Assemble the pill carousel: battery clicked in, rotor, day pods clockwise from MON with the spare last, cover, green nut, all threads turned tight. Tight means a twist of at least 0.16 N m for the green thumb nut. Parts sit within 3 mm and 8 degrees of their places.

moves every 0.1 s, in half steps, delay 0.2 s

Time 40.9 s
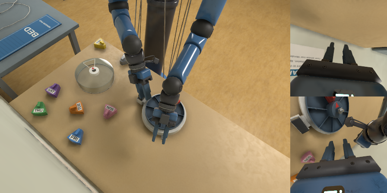C559 R513679352528578444554439442030e477644462 L528690307482563424597500477030e574639422

R470490492489552457500
R480492494492534468500
R489496496494520481500
hold
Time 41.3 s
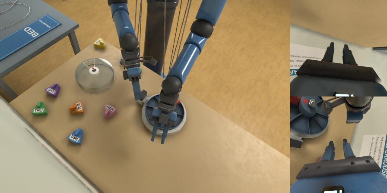C559 R505676350520564426496425434030e475642471 L527689308482562424597500477030e574639422

R500500500
hold
hold
B500502498
B500503492
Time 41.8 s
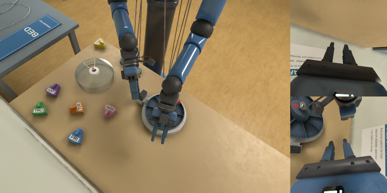C559 R504675349519560422484424437030e474641473 L527690307482562424597500477030e574639422

B501506482
B502509472
B503512462
B503514453
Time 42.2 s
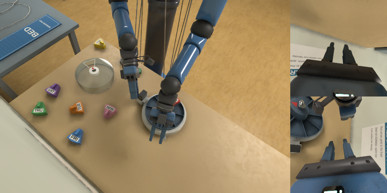C559 R502675350517560422482424438030e476641474 L524690308480562425597500474030e574639421

B504517445
B505519439
B505520434
B505521429
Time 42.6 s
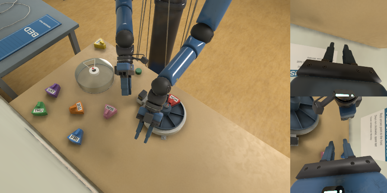C559 R492675354506560420474424441030e483641481 L508690309469562428592500461030e573639414

B506523425
B506523423
B506523422
B506523423
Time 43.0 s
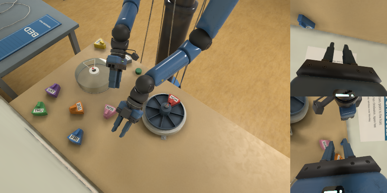C559 R477675363488560421462424448030e496641488 L483689316454562437581500442030e569639404

B506523424
B506522428
B505521433
B505519438
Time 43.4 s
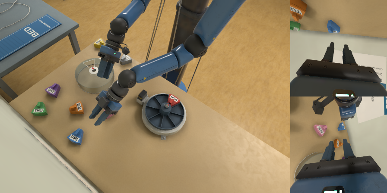C559 R463675377469560426450424459030e512641494 L457689329441562449565500424030e563639394

B504517444
B503514453
B502511461
B502509470
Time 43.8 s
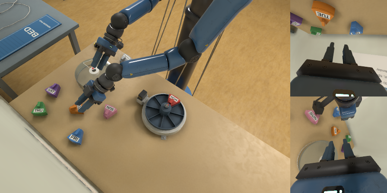C559 R455675389455560433443424469030e526641495 L440689344432562462549500413030e556639387

B502506480
B501503491
hold
hold
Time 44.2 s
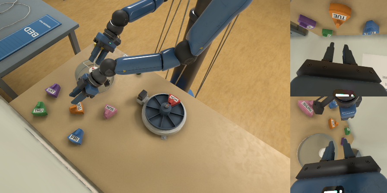C559 R452675397449560438441424475030e532641494 L432689353428562469540500408030e552639385

hold
L500502502
L497514503
L494528507500502500500
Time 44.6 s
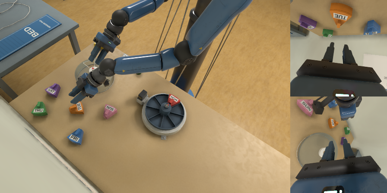C559 R451675397449560438440424475030e533641494 L432690353428562469540500408030e552639385

L492534508
L492532508
L496518507
hold
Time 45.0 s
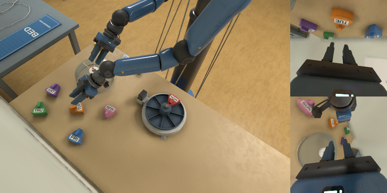C559 R452675397449560438440424475030e533641494 L431695354428562470539500408030e550638385

hold
hold
L495514495
L488530491500500498500
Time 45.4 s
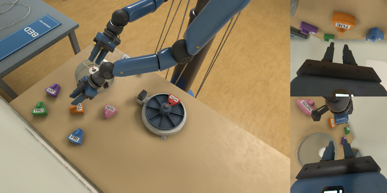C559 R451675397449560438440424475030e533641494 L430697355428562470539500408030e548638385

L482538490
L481540492
L485536495502502500500
L489528495
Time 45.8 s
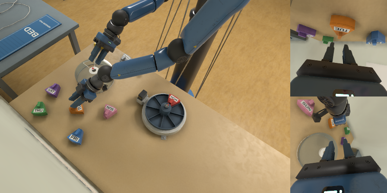C559 R452675397449560438440424475030e533641494 L428703354429563470539500408030e543636383

L492518498
L496510499
hold
hold
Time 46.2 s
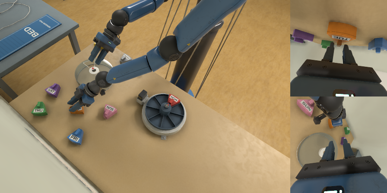C559 R451675397449560438440424475030e533641494 L425709353428563471538500408030e535631382

L500500500500500498470
hold
hold
L500500500
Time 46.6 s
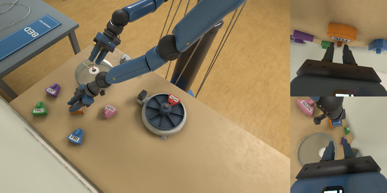C559 R451675397449560438440424475030e533641494 L425710353428564471538500407030e534630381

hold
hold
hold
hold
